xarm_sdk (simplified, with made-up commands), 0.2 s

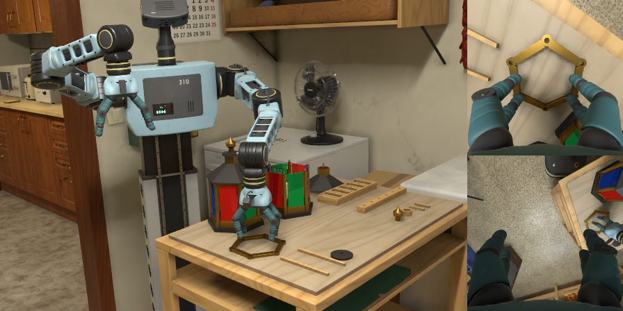R 524 -220 374, 0 0 -100, 0 100 0, 112, tips 19 -66 131, 19 66 131, -19 66 131, -19 -66 131. L 598 98 56, 0 1 -100, -61 -80 -1, 71, tips 19 44 131, 19 -44 131, -19 -44 131, -19 44 131. Base. Camera 1903 -381 616, -92 30 -24, 32 95 -6
right.set_servo_cartesian([524.1, -219.5, 373.5, 180.0, -0.1, 180.0])
right.set_gripper_position(850)
right.move_thumb(18.6, -65.9, 131.2)
right.move_index(18.6, 65.7, 131.2)
right.move_middle(-18.6, 65.7, 131.2)
right.move_ring(-18.6, -65.7, 131.2)
left.set_servo_cartesian([597.6, 98.3, 55.9, -179.7, 0.1, -37.2])
left.set_gripper_position(540)
left.move_thumb(18.8, 43.6, 130.8)
left.move_index(18.6, -43.7, 131.3)
left.move_middle(-18.6, -44.0, 131.2)
left.move_ring(-18.6, 44.1, 131.0)
base.move(0.0, 0.0, 0.0)

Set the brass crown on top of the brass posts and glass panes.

right.set_servo_cartesian([524.1, -219.7, 373.6, 180.0, -0.1, 180.0])
left.set_servo_cartesian([595.9, 98.0, 43.0, -179.9, 0.1, -37.2])
left.set_gripper_position(541)
left.move_thumb(18.8, 43.8, 130.8)
left.move_index(18.6, -43.6, 131.2)
left.move_middle(-18.6, -44.4, 131.2)
left.move_ring(-18.6, 44.4, 131.4)
